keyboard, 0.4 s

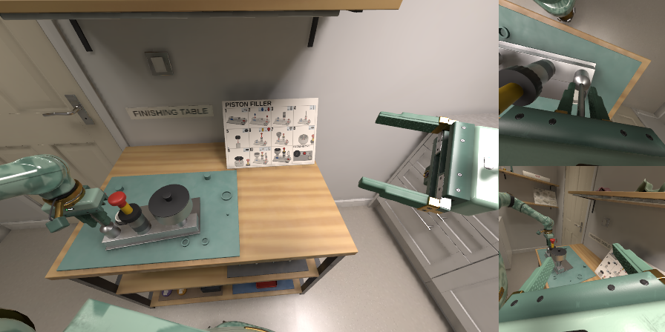R 197 181 213, -87 7 48, 42 -39 82, 110. L -436 492 257, 0 100 0, -98 0 -19, 26. Base. Camera 626, 0 71 70, 100 0 0

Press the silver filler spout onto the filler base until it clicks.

L> d1 r52
